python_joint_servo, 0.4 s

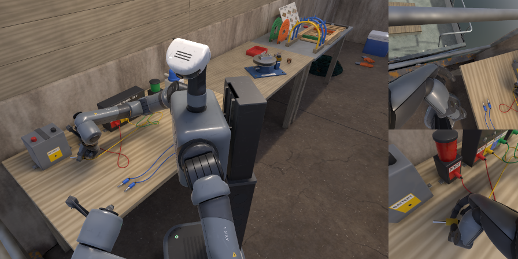R joints 31 47 -28 108 -148 106 -19, 555 -212 54, 58 21 -78, -31 -84 -45, 2, tips 15 32 107, 25 56 109, 6 45 63, -14 43 56. L joints -13 60 35 123 -83 100 -99, 363 265 240, -12 -84 -52, -57 -37 73, 48, tips 17 -2 124, 28 -90 125, 6 -44 75, -13 -40 66. Torso joints 627. Base. Camera 170 715 898, -12 -78 -61, -99 15 0
right.servo_j([0.538, 0.828, -0.497, 1.882, -2.587, 1.848, -0.328])
right.gripper.move(0.002)
right.move_thumb(0.015, 0.032, 0.107)
right.move_index(0.025, 0.056, 0.109)
right.move_middle(0.006, 0.045, 0.063)
right.move_ring(-0.014, 0.043, 0.056)
left.servo_j([-0.230, 1.043, 0.614, 2.147, -1.448, 1.737, -1.727])
left.gripper.move(0.048)
left.move_thumb(0.017, -0.002, 0.124)
left.move_index(0.028, -0.090, 0.125)
left.move_middle(0.006, -0.044, 0.075)
left.move_ring(-0.013, -0.040, 0.066)
torso.move(0.627)
base.move(0.000, 0.000, 0.000)

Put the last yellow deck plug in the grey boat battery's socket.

right.servo_j([0.769, 0.724, -0.636, 1.576, -2.456, 1.887, 0.040])
right.gripper.move(0.000)
right.move_thumb(0.019, 0.041, 0.104)
right.move_index(0.025, 0.047, 0.105)
right.move_ring(-0.013, 0.042, 0.057)
left.servo_j([-0.227, 1.046, 0.615, 2.145, -1.445, 1.739, -1.726])
left.gripper.move(0.049)
left.move_thumb(0.017, -0.003, 0.124)
left.move_index(0.027, -0.091, 0.125)
torso.move(0.625)
